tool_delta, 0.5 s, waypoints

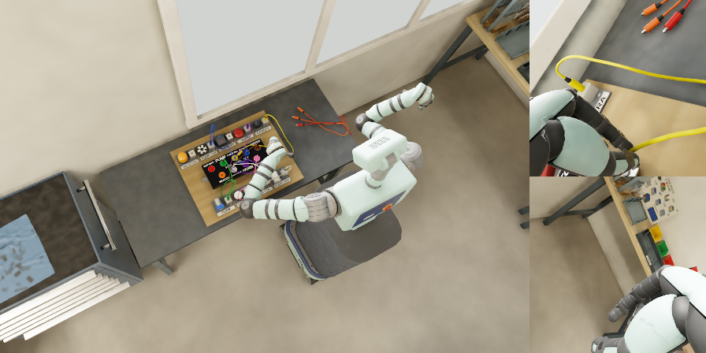R 894 1635 959, 16 97 -20, 79 0 61, 11, tips 13 23 104, 13 55 105, 5 37 62. L 179 1824 803, 0 100 -1, 8 -1 -100, 0, tips 13 -31 105, 14 -44 106, 5 -37 62. Base. Camera 2694, 7 94 33, 100 -7 0

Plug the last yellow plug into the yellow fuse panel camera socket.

R500500500500500500499t500500500i499501500m500500500 L500500500500500500501t501481494i503517493m500500497 B500500500
